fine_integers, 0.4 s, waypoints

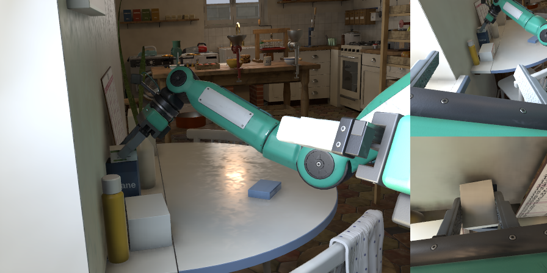R 728 -648 952, 73 5 -68, 7 -100 0, 44. L 505 30 1113, 31 -95 -7, -88 -25 -41, 110. Camera 676 389 1222, -13 -96 -23, -99 15 -5
72794,-64801,95214,-28500,-1014,-12510,4409,50548,2981,111291,13120,-14634,16710,11000

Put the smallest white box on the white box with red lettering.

71042,-60066,97622,-28501,-1022,-12528,4200,50558,2971,111285,13109,-14631,16724,11000
